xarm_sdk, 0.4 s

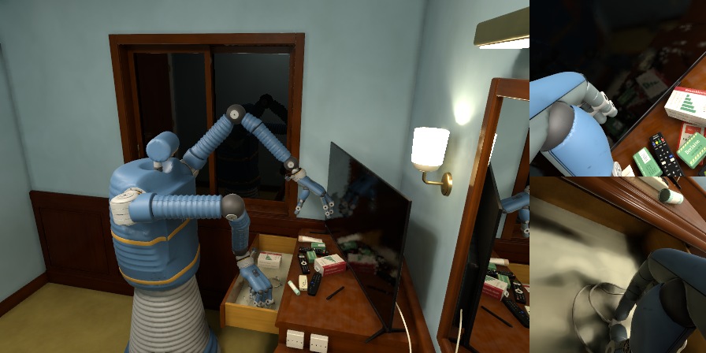R 551 -24 10, -5 -6 -100, 86 -50 -2, 0, tips 30 56 176, 33 92 178, 11 72 101, -19 69 90. L 780 343 401, 0 0 -100, -100 0 0, 154, tips 26 17 196, 37 -167 198, 7 -168 200, -22 -169 194. Camera 879 -1448 1195, -20 93 -31, 98 21 1
right.set_servo_cartesian([551.1, -23.6, 9.6, -179.1, 4.6, 59.8])
right.set_gripper_position(0)
right.move_thumb(30.0, 55.7, 176.1)
right.move_index(32.8, 91.6, 178.3)
right.move_middle(11.3, 71.8, 101.4)
right.move_ring(-18.9, 68.8, 90.0)
left.set_servo_cartesian([780.5, 343.1, 400.8, 179.9, -0.1, -90.0])
left.set_gripper_position(850)
left.move_thumb(26.4, 17.3, 196.4)
left.move_index(37.1, -167.1, 198.5)
left.move_middle(7.1, -167.7, 199.6)
left.move_ring(-22.1, -168.6, 193.7)

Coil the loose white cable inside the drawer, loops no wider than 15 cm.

right.set_servo_cartesian([551.5, -23.8, 24.4, -179.1, 4.4, 59.8])
right.set_gripper_position(51)
right.move_thumb(29.5, 50.1, 176.1)
right.move_index(31.8, 100.4, 178.3)
right.move_middle(11.3, 69.0, 114.6)
right.move_ring(-17.9, 64.5, 101.6)
left.set_servo_cartesian([780.5, 343.2, 401.1, 179.8, 0.0, -90.0])
